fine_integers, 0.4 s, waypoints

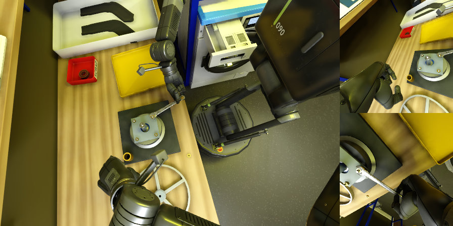R 349 -12 89, -20 94 -29, -1 -29 -96, 0, tips 18 41 104, 19 53 107, 7 45 63, -11 43 56, -22 42 51. L 567 199 213, 0 0 -100, -70 71 0, 8, tips 17 -30 106, 18 -63 108, 6 -43 74, -10 -40 66, -21 -39 59. Base. Camera 412 222 710, -2 -31 -95, -97 23 -6
34948,-1162,8910,-18623,-1287,1923,0,1803,4102,10447,1913,5261,10698,660,4474,6302,-1052,4327,5607,-2182,4176,5131,56691,19880,21341,11945,-29025,-13,791,1744,-3045,10633,1767,-6331,10781,647,-4340,7399,-978,-4024,6571,-2101,-3931,5938,0,0,0

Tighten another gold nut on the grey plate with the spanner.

34879,1736,8923,-18631,737,483,11,2134,6008,9594,2608,2859,8023,655,4469,6377,-1074,4350,5568,-2158,4156,5180,56707,19892,21297,11943,-29019,-10,752,1695,-3092,10613,1761,-6316,10724,570,-4341,7403,-983,-4035,6569,-2135,-3922,5876,-2,3,0
